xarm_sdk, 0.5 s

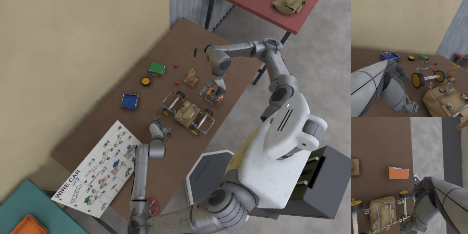R 399 -210 192, 25 61 -75, -67 -45 -59, 47, tips 11 7 134, 17 94 136, 7 47 80, -11 43 71. L 517 2 70, -10 -76 -64, -99 13 0, 39, tips 12 -13 134, 16 -89 135, 7 -47 80, -11 -43 72. Base. Camera 236 330 1204, 21 -31 -93, -81 -58 1
right.set_servo_cartesian([398.6, -209.7, 192.2, -141.8, 17.3, -42.7])
right.set_gripper_position(387)
right.move_thumb(11.5, 7.2, 133.7)
right.move_index(16.5, 94.3, 135.5)
right.move_middle(6.8, 46.9, 80.1)
right.move_ring(-10.6, 43.1, 70.9)
left.set_servo_cartesian([517.2, 1.9, 70.1, -179.9, -49.9, -97.6])
left.set_gripper_position(317)
left.move_thumb(12.4, -13.1, 134.0)
left.move_index(16.4, -88.5, 135.5)
left.move_middle(6.6, -47.4, 80.3)
left.move_ring(-10.8, -43.4, 71.9)
base.move(0.0, 0.0, 0.0)

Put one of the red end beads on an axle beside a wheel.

right.set_servo_cartesian([417.7, -190.8, 195.4, -156.2, 16.4, -29.2])
right.set_gripper_position(388)
right.move_thumb(11.6, 6.7, 133.7)
right.move_index(16.5, 94.5, 135.5)
right.move_middle(6.8, 46.9, 80.2)
right.move_ring(-10.6, 43.1, 71.0)
left.set_servo_cartesian([517.3, 2.2, 70.3, -180.0, -49.9, -97.6])
left.set_gripper_position(318)
left.move_thumb(12.7, -13.2, 134.1)
left.move_index(16.4, -88.6, 135.5)
left.move_middle(6.7, -47.0, 80.3)
left.move_ring(-10.8, -44.1, 71.4)
base.move(0.1, -0.1, 0.0)
